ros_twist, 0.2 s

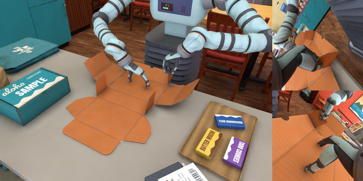R 477 -5 814, -11 3 -99, -1 100 3, 81, tips 13 -5 104, 18 89 104, 2 90 105. L 407 124 874, 10 5 -99, -2 100 5, 0, tips 13 -33 104, 18 -42 106, 3 -43 105. Base. Camera 1192 371 1373, -70 -38 -60, -48 87 1

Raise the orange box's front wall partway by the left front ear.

right_twist: {linear: {x: 0.000, y: 0.000, z: 0.000}, angular: {x: 0.00, y: 0.00, z: 0.00}}
right_gripper: {position: 0.081}
right_thumb: {thumb_x: -0.005, thumb_y: -0.002, thumb_z: -0.002}
right_index: {index_x: 0.000, index_y: 0.000, index_z: 0.000}
right_middle: {middle_x: 0.000, middle_y: 0.000, middle_z: 0.000}
left_twist: {linear: {x: 0.096, y: -0.004, z: -0.017}, angular: {x: 0.09, y: 0.39, z: -0.01}}
left_gripper: {position: 0.000}
left_thumb: {thumb_x: 0.000, thumb_y: 0.000, thumb_z: 0.000}
left_index: {index_x: 0.000, index_y: 0.000, index_z: 0.000}
left_middle: {middle_x: 0.000, middle_y: 0.000, middle_z: 0.000}
cmd_vel: {linear: {x: 0.000, y: 0.000}, angular: {z: 0.00}}
